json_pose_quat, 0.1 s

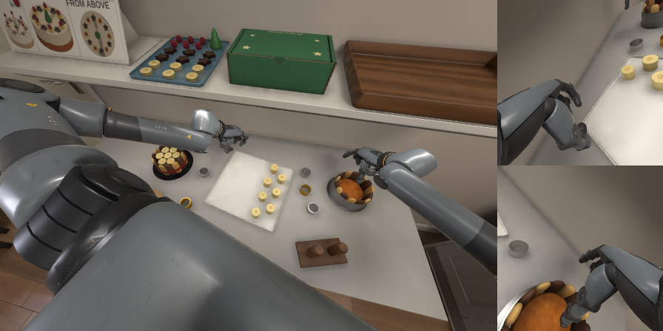R 639 -144 106, 6 2 -100, 84 54 6, 71, tips 17 -13 122, 29 105 123, 6 44 75, -13 40 66. L 490 320 106, 0 -1 -100, -97 26 0, 19, tips 17 -22 108, 26 -71 109, 6 -44 75, -13 -40 67. Base. Head 30 56. Camera 112 36 660, 48 28 -83, 50 -87 0
{"right": {"position": [0.639, -0.144, 0.106], "rotation": [0.020, 0.478, 0.878, 0.022], "gripper": 0.071, "thumb": [0.017, -0.013, 0.122], "index": [0.029, 0.105, 0.123], "middle": [0.006, 0.044, 0.075], "ring": [-0.013, 0.040, 0.066]}, "left": {"position": [0.490, 0.320, 0.106], "rotation": [0.003, 0.608, -0.794, 0.002], "gripper": 0.019, "thumb": [0.017, -0.022, 0.108], "index": [0.026, -0.071, 0.109], "middle": [0.006, -0.044, 0.075], "ring": [-0.013, -0.040, 0.067]}, "base": [0.000, 0.000, 0.000], "head": [0.525, 0.976]}

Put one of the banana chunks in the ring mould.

{"right": {"position": [0.638, -0.143, 0.106], "rotation": [0.020, 0.480, 0.877, 0.022], "gripper": 0.070, "thumb": [0.017, -0.012, 0.122], "index": [0.029, 0.102, 0.124], "middle": [0.006, 0.043, 0.076], "ring": [-0.013, 0.040, 0.067]}, "left": {"middle": [0.006, -0.044, 0.074], "ring": [-0.013, -0.040, 0.066]}}
